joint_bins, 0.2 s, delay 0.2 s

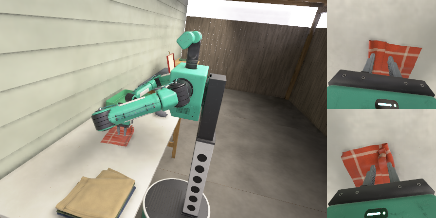R joints 64 33 -92 106 63 -81 -21, 497 -104 89, 2 0 -100, -99 -11 -2, 32. L joints 69 32 -100 110 65 -77 -2, 471 94 88, 1 0 -100, 99 10 1, 35. Torso joints 758. Base. Camera -64 1203 845, 20 -89 -40, -96 -26 10

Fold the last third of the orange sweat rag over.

124 127 125 131 120 130 134 74 125 126 123 131 119 130 136 75 128 128 128 128
